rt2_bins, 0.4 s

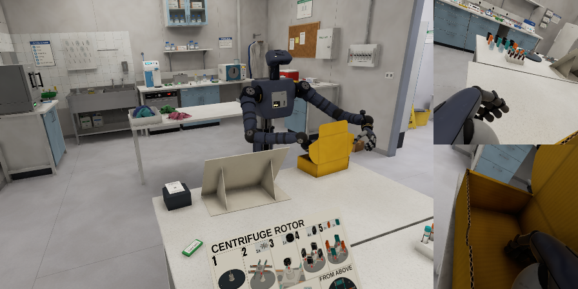R 564 -4 17, -4 5 -100, 51 86 2, 83, tips 15 -2 124, 21 96 125, 4 96 125, -13 97 121, -27 95 107. L 661 210 156, 7 -84 -53, -100 -8 -1, 60, tips 14 -10 124, 21 -85 125, 4 -85 125, -13 -85 122, -28 -88 109. Base. Camera 1778 -1068 726, -89 31 -34, 34 94 -5

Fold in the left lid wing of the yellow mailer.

0 128 128 128 128 128 128 30 128 128 128 128 128 128 128 128 128 128 128 128 128 128 128 103 107 128 128 128 128 86 129 129 128 128 128 128 128 128 128 128 128 128 128 128 128 128 128 128
